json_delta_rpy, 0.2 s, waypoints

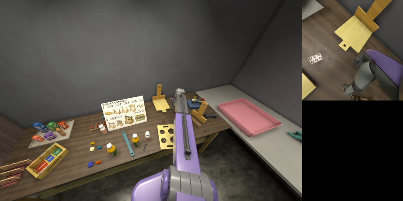R 646 -315 108, -48 2 -88, 88 -2 -48, 47, tips 15 2 122, 15 92 122, 6 36 87, -8 31 79, -18 32 71. Base. Camera 36 144 897, 70 -23 -67, -31 -95 0

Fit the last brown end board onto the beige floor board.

{"arm": {"position": {"x": -5.3, "y": -4.7, "z": 2.2}, "rotation": {"roll": -1.9, "pitch": 0.5, "yaw": -10.0}, "grip": 0.51, "thumb": {"thumb_x": 0.0, "thumb_y": -0.5, "thumb_z": 0.0}, "index": {"index_x": 0.7, "index_y": 0.4, "index_z": 0.0}, "middle": {"middle_x": 0.0, "middle_y": -0.2, "middle_z": -0.1}, "ring": {"ring_x": 0.0, "ring_y": 0.3, "ring_z": -1.4}, "little": {"little_x": 0.5, "little_y": 0.2, "little_z": 0.6}}, "base": {"forward": 0.2, "left": 0.0, "turn_left": 0.0}}
